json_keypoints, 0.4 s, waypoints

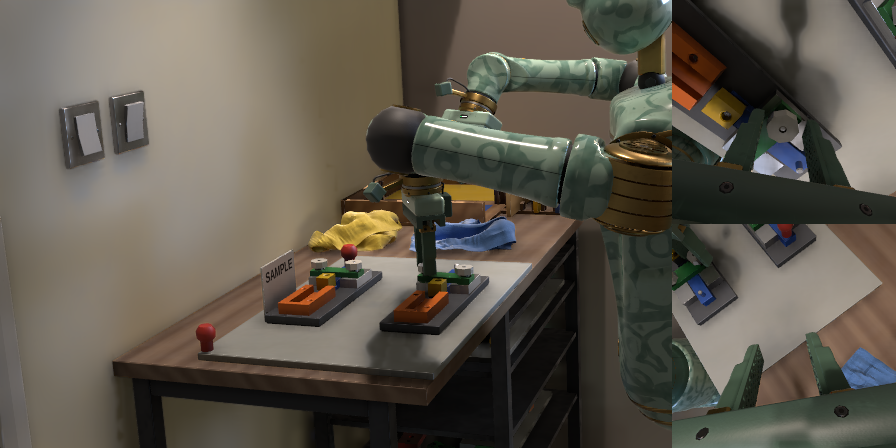R 514 -298 1019, 25 52 -82, 91 -42 1, 42. L 479 -46 919, 0 -2 -100, 52 -85 2, 38. Base. Camera -116 1630 1394, 40 -89 -22, -92 -40 -7
{"right": {"points": [484.0, -360.5, 1116.7, 485.5, -284.9, 1018.4, 542.0, -311.0, 1018.9]}, "left": {"points": [479.9, -43.1, 1038.7, 494.8, -70.5, 919.2, 464.2, -20.8, 918.2]}, "base": [0.0, 0.0, 0.000]}

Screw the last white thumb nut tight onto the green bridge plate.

{"right": {"points": [484.1, -360.3, 1116.7, 485.5, -284.7, 1018.4, 542.1, -310.8, 1018.9]}, "left": {"points": [479.4, -42.7, 1039.0, 502.6, -62.7, 919.3, 455.9, -27.6, 918.7]}, "base": [0.0, 0.1, 0.000]}
